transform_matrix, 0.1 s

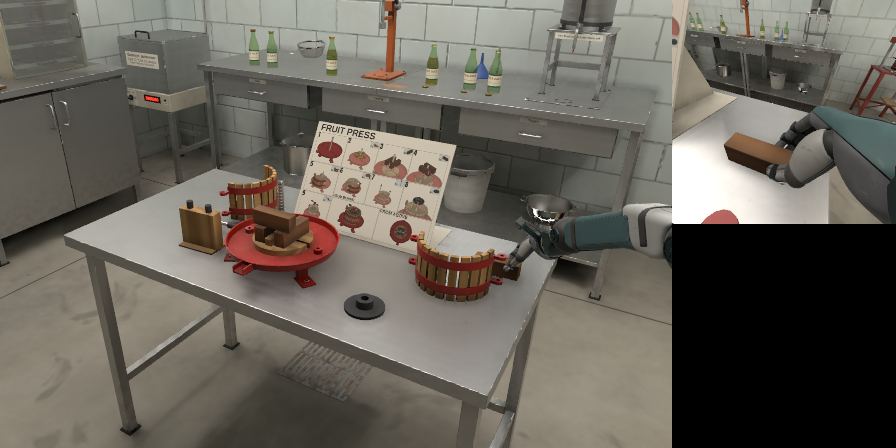R 311 -782 38, 53 -21 -82, -37 -93 0, 24, tips 15 26 124, 20 64 126, 4 65 125. Base. Camera 549 444 716, 14 -89 -44, -99 -16 1
matrix: 0.761 -0.372 0.531 0.311 -0.305 -0.928 -0.213 -0.782 0.572 0.000 -0.820 0.038; gripper: 0.024; thumb: 0.015 0.026 0.124; index: 0.020 0.064 0.126; middle: 0.004 0.065 0.125
base: 0.000 0.000 0.000

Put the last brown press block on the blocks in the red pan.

matrix: 0.761 -0.372 0.531 0.312 -0.305 -0.928 -0.214 -0.780 0.572 0.001 -0.820 0.056; gripper: 0.010; thumb: 0.017 0.052 0.116; index: 0.020 0.045 0.119; middle: 0.005 0.056 0.121
